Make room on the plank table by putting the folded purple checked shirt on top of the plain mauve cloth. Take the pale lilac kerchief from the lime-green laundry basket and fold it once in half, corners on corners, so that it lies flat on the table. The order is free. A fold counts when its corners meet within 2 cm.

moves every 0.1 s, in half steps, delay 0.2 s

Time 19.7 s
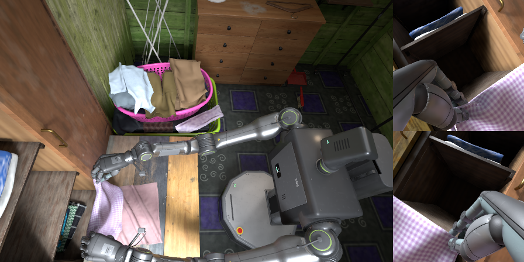C560 R408750321440573466430432477002t519542648i526561650m505563650r485558645l467560630e535753373 L414750263436573523572568484004t518462650i526441649m504440651r486442645l467440630e544762234

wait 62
R502488501 L502490501
R497480501 L497480501
R491464499 L490464500
R486452500 L484452499
R478448500 L478450500
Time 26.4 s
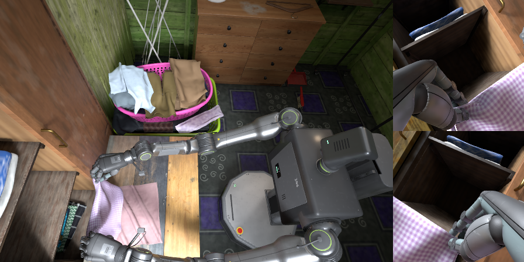C560 R407748321440573466430432477002t519542648i526561650m505563650r485558645l467560630e534751373 L413747263436573523572568484004t518462650i526441649m504440651r486442645l467440630e543760234

R474454499 L474454499
R474468499 L474468499
R478482500 L477482499
R492498502 L491498499
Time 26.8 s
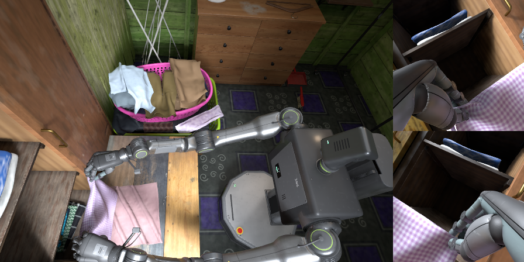C560 R402741320440573466430432477002t519542648i526561650m505563650r485558645l467560630e530741372 L409740262436573523572568484004t518462650i526441649m504440651r486442645l467440630e539753234

R508508503 L506508502
R527520504 L525520502
R541528504 L537530506
R550538505 L547536505
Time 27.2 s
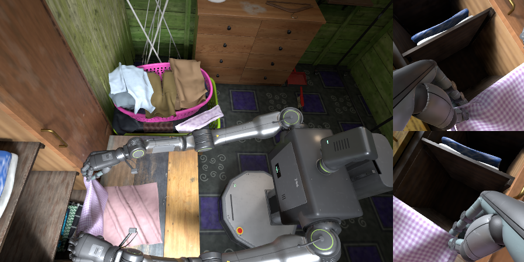C560 R401742321440573466430432477002t519542648i526561650m505563650r485558645l467560630e530741372 L408742262436573523572568484004t518462650i526441649m504440651r486442645l467440630e539753234

R552540506 L550540508
R549540506 L549540506t501481495
R543538505 L543538505t501479494i498508497m501507497
R534530504 L533530505t501477493i498509496
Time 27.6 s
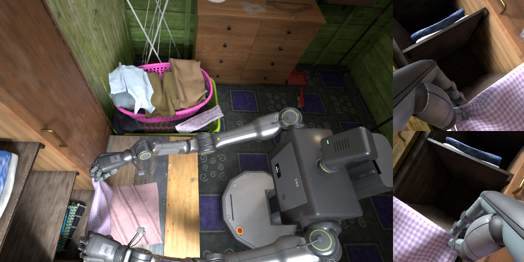C560 R409749321440573466430432477002t519542648i526561650m505563650r485558645l467560630e535754373 L416748263436573523572568484004t518462650i526441649m504440651r486442645l467440630e544763233

R523524501 L522522503t501479494
R513512502 Lt501482495i500507498m500506497
L506504502i500506498
hold
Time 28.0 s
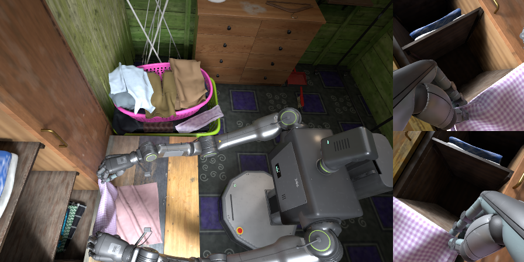C560 R413754322440573466430432477002t519542648i526561650m505563650r485558645l467560630e539761374 L420753263436573523571568484003t518462650i525442649m504440651r486442645l467440630e548768233

hold
L503496502
R503496502
hold
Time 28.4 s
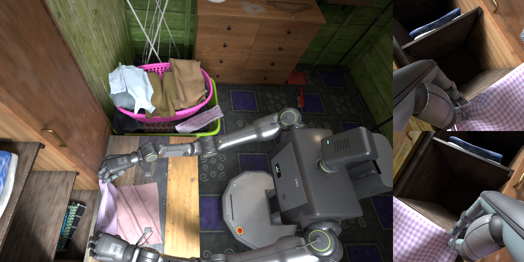C560 R413754322440573466430432477002t519542648i526561650m505563650r485558645l467560630e539761374 L420753263436573523572568484003t518462650i526441649m504440651r486442644l467440630e548768233

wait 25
R502504501 L502504501
R502512501 L500510500
R499524502 L499524502
R499536502 L497536501
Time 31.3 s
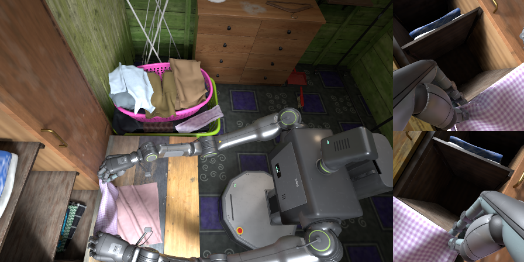C560 R413754322440573466430432477002t519542648i526561650m505563650r485558645l467560630e539761374 L420754263436573523572568484003t518462650i526441649m504440651r486442644l467440630e548768233

R503548502 L503548502
R511556502 L511556502
R522560503 L522560503
R535560505 L534560504
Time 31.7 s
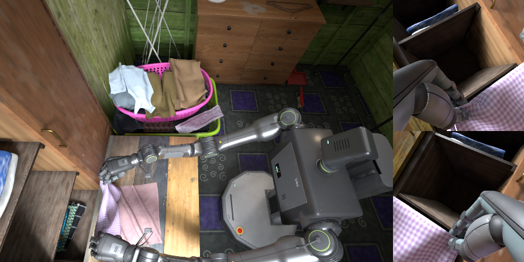C560 R413762322440573466430432477002t519542648i526561650m505563650r485558645l467560630e540764373 L420761263436573523572568484003t518462650i526441649m504440651r486442644l467440630e550771234

R550562505 L550562505
R560566507 L560564507
R568570507 L569570508
R574572509 L574572509t501481495
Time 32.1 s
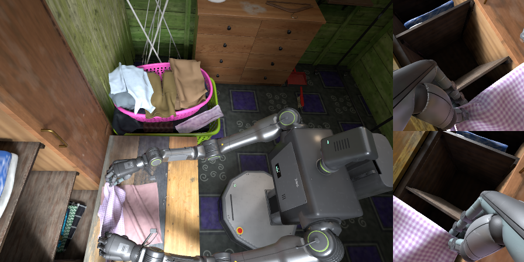C560 R420772323440573466430432477002t519542648i526561650m505563650r485558645l467560630e547774373 L426772264436573523571568484003t518462650i526441649m504440651r486442644l467440630e557780234

R576574508 L576572508t501478494i499508497
R576572508 L576572508t502476493i498509496m501507496
R576570508 L575570507t502475492i498511496
R575566507 L574568509t502472491i499512496m502508496
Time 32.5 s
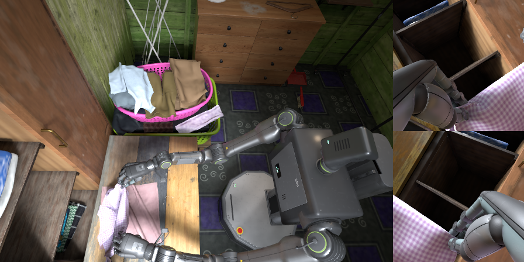C560 R432785324440573467430432477002t519542648i526561650m505563650r485558645l467560630e559787373 L438784265435573523571568484003t518461650i525441649m504440651r486442644l467440630e569792236

R574566509 L574566509t503470490i499513495m502509496r500502499
R572564508 L574564509
R572562508 L570560507t502471490i498513495
R568558507 L567558509t502474492i498511496m500508496
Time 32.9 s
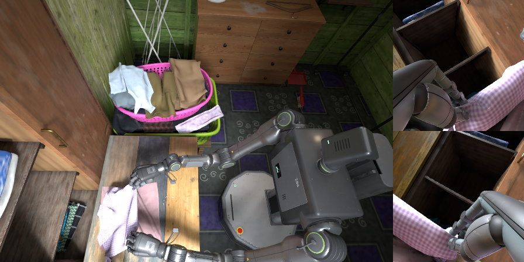C560 R444796325440573466430432477002t519542648i526561650m505563650r485557645l467560630e572797372 L450795266435573523571568484003t518461650i525441649m505440651r485442644l467440630e582801238

R562552505 L560552507t502476492i498510496
R554548505 L553548507t501482495i499507498m500506497r500501500
R544540506 L544540506
R535534505 L535534505
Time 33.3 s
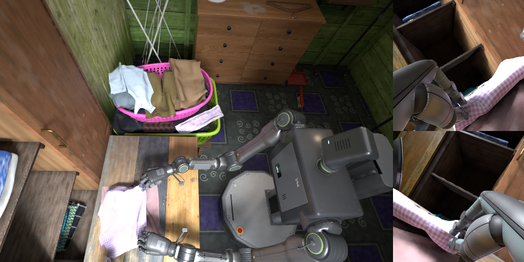C560 R454805326440573466431432477002t519542648i526561650m505563650r485557645l467560630e584803370 L460804268435573523571568484003t518461650i525441649m504440651r485443644l467440630e593807241

R527524504 L527524504
R519516503 L521516502
hold
hold
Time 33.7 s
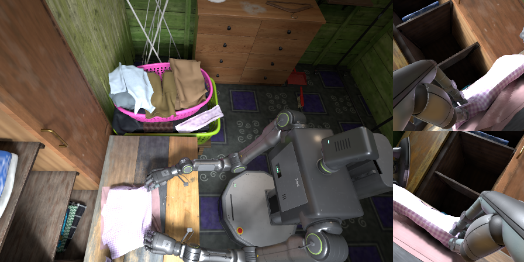C560 R459810327440573466430432477002t519542648i526561650m505563650r485557645l467560630e589806369 L465809268436573523571568484003t518461650i526440650m504440651r485442645l467440630e599810242

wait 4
R500498500 L500498500
hold
hold
hold
Rt501520493m501493497r500500499
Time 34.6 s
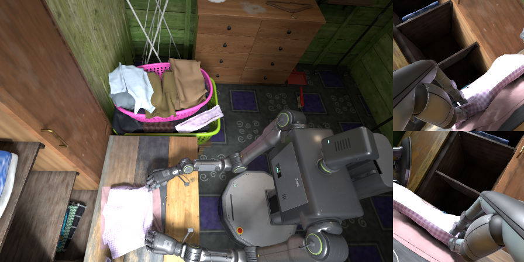C560 R459811327440573466430432477002t519542648i526561650m505563650r485557645l467560630e590806369 L466810268436573523572568484003t518461650i526440650m504440651r485442645l467440630e599810242

Rt500511496i498497498m500502499r499508501l498508501 Lt501489496i499501499m500499498r500495500l499494501
Rt499492500i499516501m500515500r499518501l498518502 Lt500501498i499488501m500489500r500485501l498488501
Rt499479500i499528499m500529501r499527501l500527501 Lt500510499i499480500m500480499r500480501l499479501
Rt499475501i499526499m500523500r501521499l502523499 Lt500512499i500482499m501482498r500481500l500485500
Rt500485500i500515499m500513499r502510499l502511499 Lt500509500i500488499l501493499
Rt500495500r501509499l501507498 Lt500503500i500496500r500495499l501494499
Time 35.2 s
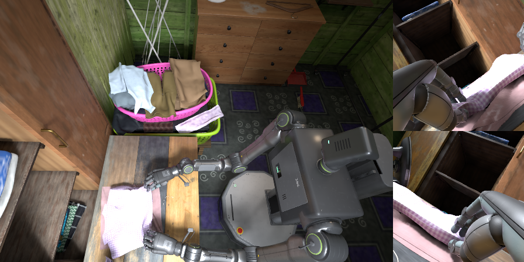C560 R459811327440573466430432477037t518529648i525582650m505585650r484581646l466584632e590806369 L466810268436573523572568484024t518466648i525424650m504424650r485425646l466423631e599810242

Li500499500m500499500
Rt500497501
Rt500496501
Rl500501500
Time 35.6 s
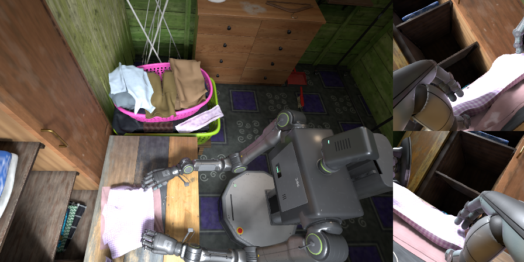C560 R459810327440573466430432477052t518522648i525591649m505592649r485592645l467594630e590806369 L466810268436573523572568484037t518472648i525417649m505417649r485417645l467415630e599810242

R500498500t500495500 L500496500
R500496500 L500494500
R500494500t500495500 L502492501
R502492501t500495500 L503490499
R503490502 L504488501
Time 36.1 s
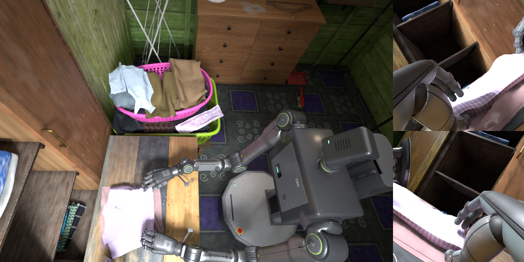C560 R459810327440573466430432477054t518520648i525591649m505592649r485593645l467595630e589806369 L465810268436573523572568484037t518472648i525417649m505417649r485417645l467415630e599810242

R505490503 L506488499
R512488508t499500500 L513488499
R519486515t500503500 L522486496
R529478525 L537480491
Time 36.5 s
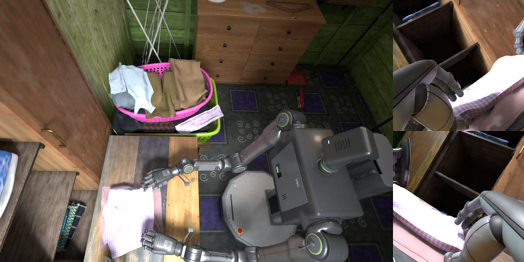C560 R460809327440573466430432477057t518516648i525591649m505592649r485593645l467595630e590806369 L466808268436573523572568484037t518472648i525417649m505417649r485417645l467415630e599810242

R539470536 L551470489
R548458550 L562456487
R557448563500502500500 L571446485
R562450583500506500500 L569438487500502500500
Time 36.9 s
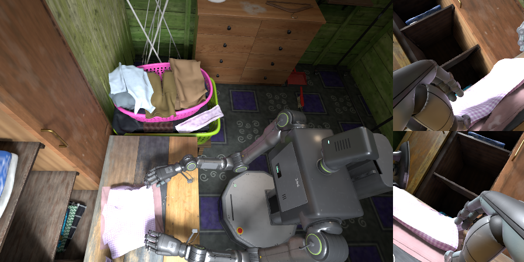C560 R465805332440573466430432477055t518519648i525591649m505592649r485593645l467595630e594808372 L473804266436573523572568484036t518472648i525417649m505417649r485417645l467415630e605812240

R564458601501510498500 L563440489
R563480620502514497500 L548450494
R562498634502518497500 L534462496
R563512642504522498500 L523472499
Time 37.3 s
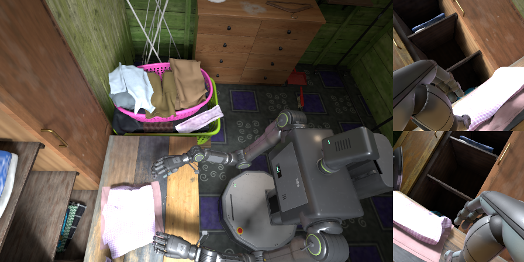C560 R475798348439573470429433480055t518519648i525591649m505592649r485593645l467595630e601812381 L484795264436573523571568484036t518472648i525417649m505417649r485417645l467415630e610813236

R567516644506522499500 L518476502
R572512643506522499500 L518478502
R579506640507522500500 L518480502
R588498634507520500500 L519478503
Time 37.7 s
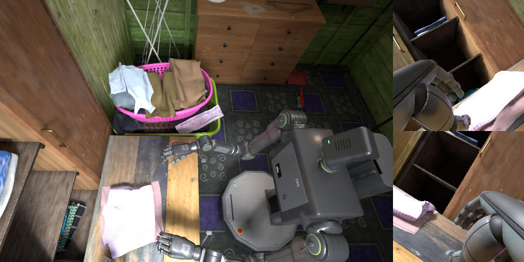C560 R485800371437574478426434487055t518519648i525591649m505592649r485593645l467595630e613815399 L487791264436573523571568484036t518472648i525417649m505417649r485417645l467415630e611812235

R597492628507520500500 L519478503
R604484621509518501500 L521476502
R610480616508516503500 L521476502
R611482611508518503500 L519478501
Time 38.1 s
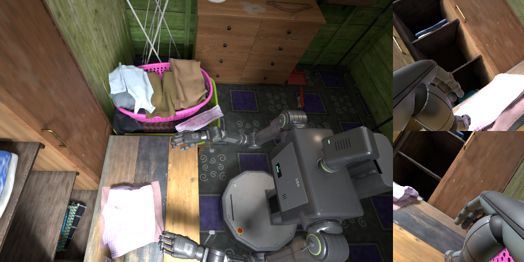C560 R500799393435575488425434493055t518519648i525591649m505592649r485593645l467595630e629813418 L490787265436573524571568484036t518472648i525417649m505417649r485417645l467415630e612813234

R609488610505520503500 L516480501
R602502613504526505500 L512486501
R597516617504530505500 L510490500
R596526618504532508500
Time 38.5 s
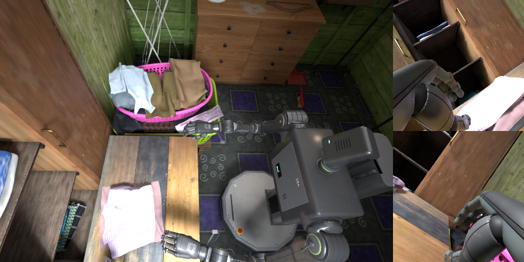C560 R517797412433574497426433499055t518519648i525591649m505592649r485593645l467595630e649804438 L493784265436573524571568484036t518472648i525417649m505417649r485417645l467415630e612813234

R599532618506530509500
R605532605506522509500
R610532591506516509500
R611532578507512507500
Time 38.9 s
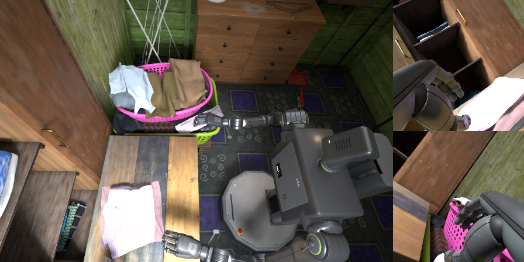C560 R533802432431571510429430510055t518519648i525591649m505592649r485593645l467595630e670792448 L493784265436573524571568484036t518472648i525417649m505417649r485417645l467415630e612813233

R612536573508512506500
R610544572508514503500
R610552580508520503500
R611560585508528503500
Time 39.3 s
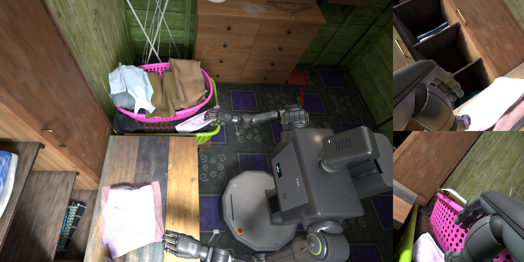C560 R550807445429568517433427512055t518519648i525591649m505592649r485593645l467595630e689779453 L493784265436573524571568484036t518472648i525417649m505417649r485417645l467415630e612813233

R614562589510534507500
R616562586512536508500
R621558577512536511500
R618558565512532511500
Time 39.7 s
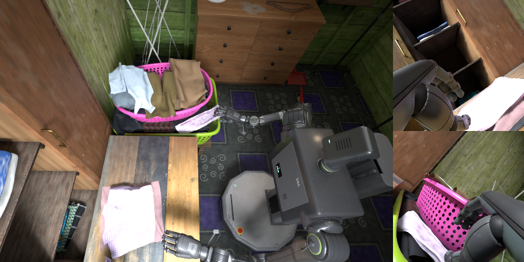C560 R568817460431565532437424519055t518519648i525591649m505592649r485593645l467595630e702773447 L493784265436573524571568484036t518472648i525417649m505417649r485417645l467415630e612813234

R604558549512524511500
R577560536510516510500
R548562523508510506500
R523556513505506503500
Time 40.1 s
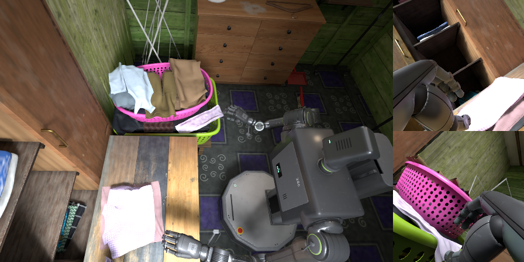C560 R585826471433558546445419523055t518519648i525591649m505592649r485593645l467595630e709774437 L493784265436573524571568484036t518472648i525417649m505417649r485417645l467415630e612812234

R506544506
R501530503
hold
hold
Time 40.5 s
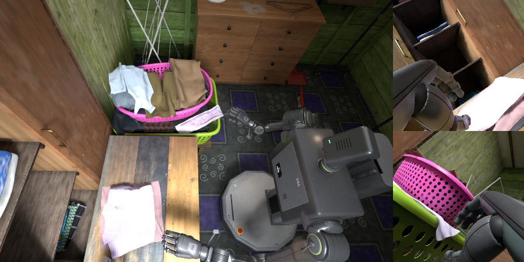C560 R588834473433556549447418522055t518519648i525591649m505592649r485593645l467595630e707779433 L493784265436573524572568484036t518472648i525417649m505417649r485417645l467415630e612812234

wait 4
L501498498
hold
hold
R493500503503500507500t500497500i500503500m500503500r500503500l500503500
R484502509505500513500t500494500i500507500m500507500r500506500l501504500
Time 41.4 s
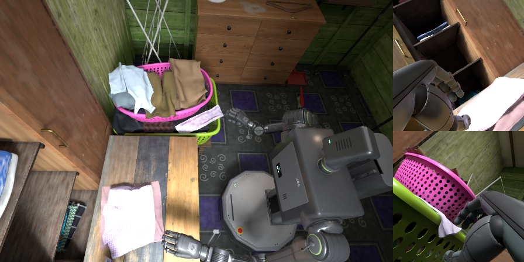C560 R588835473433557549447418523055t518519648i525591649m505592649r485593645l467595630e707779432 L493784265436573524571568484036t518472648i525417649m505417649r485417645l467415630e612812234

R468504515510500524500t500494500r500506500l501504500
R456506519513500531500l500503500 L501500498
R449504518513500528500l500503500
R446502519510500521500
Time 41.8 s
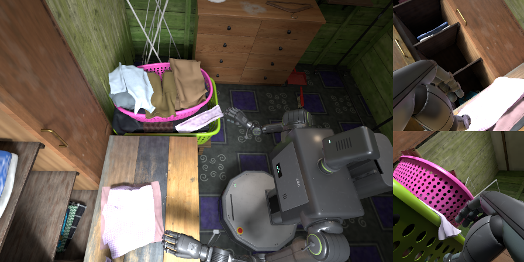C560 R583835475428547551456412519067t518513648i525598649m505598649r485599645l468600630e701785432 L493784265436573524571568484036t518472648i525417649m505417649r485417645l467415630e612812233

R449500518505500513500l500501500
R452498521
R462496517
R472496513
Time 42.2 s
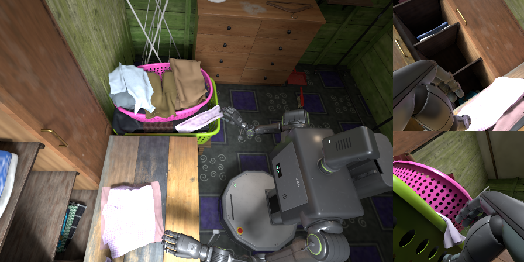C560 R574835478423537552466407515068t518513648i525598649m505599649r485599645l467602630e691791434 L493784265436573524571568484036t518472648i525417649m505417649r485417645l467415630e612812233

R484496506
hold
hold
hold
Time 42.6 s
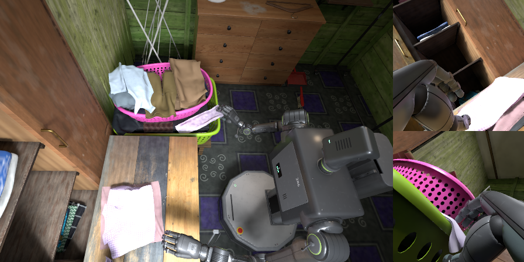C560 R571835480423537552466407515068t518513648i525598649m505599649r485599645l467602630e689792435 L493784265436573524571568484036t518472648i525417649m505417649r485417645l467415630e612812233

L501498498
hold
hold
R501498498
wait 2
R502496497t500504500i500497500m500496500r500497500l500496500
R504494498t500505500i500495500m500495500r500495500l500494500
R507492497t500505500i500495500m500495500r500495500l500494500
R507490497t500504500i500495500m500495500r500495500l500494500
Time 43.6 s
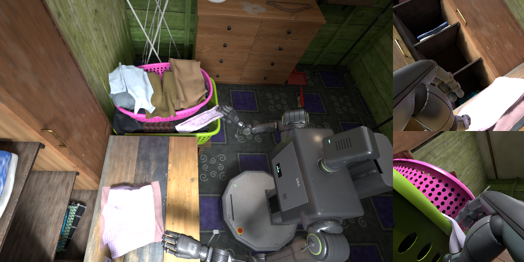C560 R571835479423537553466407515062t518516648i525595649m505595649r485596645l467598630e689792435 L493784265436573524571568484036t518472648i525417649m505417649r485417645l467415630e612812233

R509490497t500504500i500495500m500495500r500495500l500494500
R511490495t500504500i500494500m500495500r500495500l500494500
R512490496t500504500i500494500m500495500r500495500l500494500
R512490496t500504500i500494500m500495500r500495500l500495500
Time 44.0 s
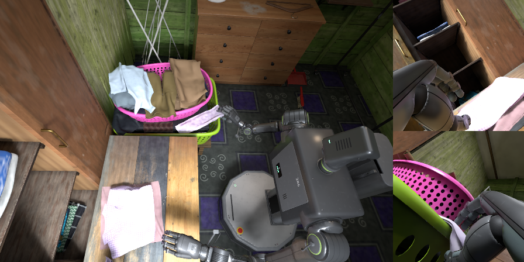C560 R572834479423537552465407515050t518521648i525589649m505589649r485590645l467590630e690791435 L493784265436573524571568484036t518472648i525417649m505417649r485417645l467415630e612812233

R512490496t500504500i500494500m500495500r500495500l500495500
R512492496t500504500i500494500m500495500r500495500l500495500
R512494496t500504500i500494500m500495500r500495500l500495500
R509496497t500505500i500494500m500495500r500495500l500495500
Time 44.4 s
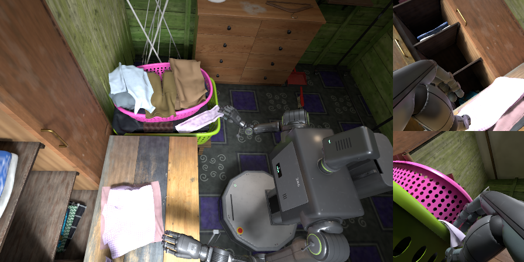C560 R574833479423537552465407515038t518525648i525581649m505582649r485583645l467583630e692790435 L493784265436573524571568484036t518472648i525417649m505417649r485417645l467415630e612812233

R509498497t500505500i500494500m500495500r500495500l500495500
R509498497t500505500i500494500m500495500r500495500l500495500
R509500497t500505500i500494500m500495500r500495500l500495500
R508500496t500505500i500494500m500495500r500495500l500495500
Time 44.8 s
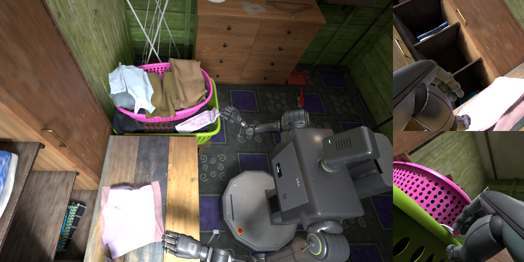C560 R575832478423537553466407515025t518531648i525573650m505576649r485577645l467576630e693789435 L493784265436573524571568484036t518472648i525417649m505417649r485417645l467415630e612812233

R507500497t500505500i500493500m500495500r500495500l500495500
R507502497t500505500i500493500m500495500r500495500l500495500
Rt499505500i500493500m500495500r500495500l500495500
R504502498t499505500i500493499m500495500r500495500l500495500
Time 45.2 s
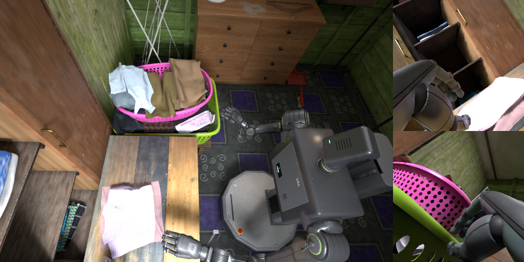C560 R576833478423537553466407515012t518538648i525565650m505569649r485570645l467570630e694789434 L493784265436573524571568484036t518472648i525417649m505417649r485417645l467415630e612812233

R504502498t500505500i500498499m500494500r500495500l500496500
R504502498t500506500m500495500r500495500
R504502498t500506500r500496500
R504500498t500506500
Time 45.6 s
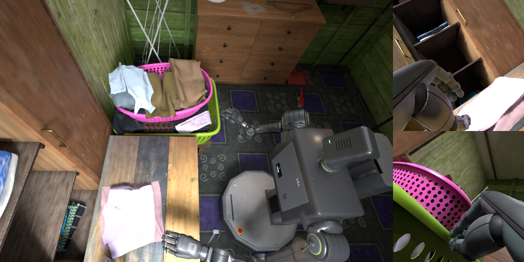C560 R577834478423537553466407515000t518543648i525557649m505562649r485564645l467564630e694789434 L493784265436573524571568484036t518472648i525417649m505417649r485417645l467415630e612812233

Rt501504499i500502500m500499499
Rt501505498
hold
Rt501506498i500501500m500499500
hold
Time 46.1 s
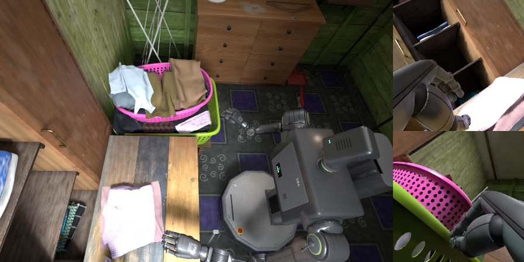C560 R577834478423537553466407515000t517546648i525558649m505560649r485562645l467564630e694789433 L493784265436573524571568484036t518472648i525417649m505417649r485417645l467415630e612812233

hold
R501490498499500497500
R499482497499500494500
R499466494497498491500
R496454492496496488500i500502500
R492440487494494484500t500505498
R486430481492492483500
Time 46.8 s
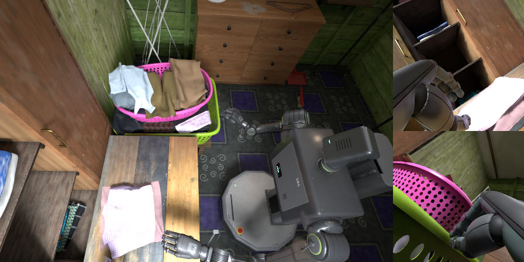C560 R577831477425540552462409516000t517546648i525558649m505560649r485561645l467564630e697786436 L493784265436573524571568484036t518472648i525417649m505417649r485417645l467415630e612812233

R482422473493490481500i501502500
R473418465493486481500i501502500
R467412456495482482500
R462410450495478482500t501504499i500502500
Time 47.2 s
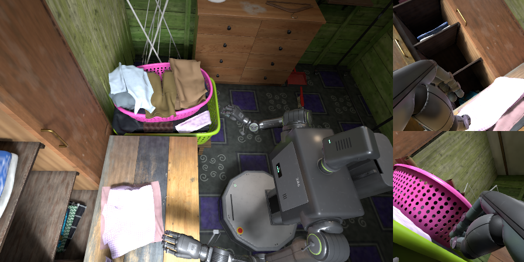C560 R575821474427550547452414518000t517546648i525558649m505560649r485561645l467564630e702776444 L493784265436573524571568484036t518472648i525417649m505417649r485417645l467415630e612812233

R462412450495478482500
R464420454494480484500
R471436461496484488500
R479454471498488492500i501503500
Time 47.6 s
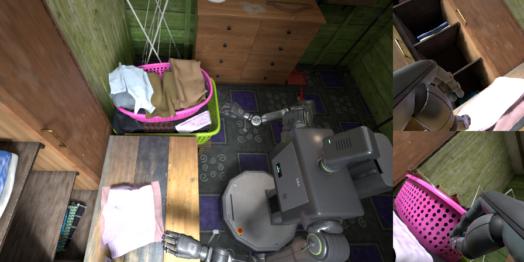C560 R569807466428559537441420514000t517546648i525558649m505560649r485561645l467564630e701764457 L493784265436573523571568484036t518472648i525417649m505417649r485417645l467415630e612812233

R490472483i501503500
Ri500503500
Ri500503500
Ri500503500
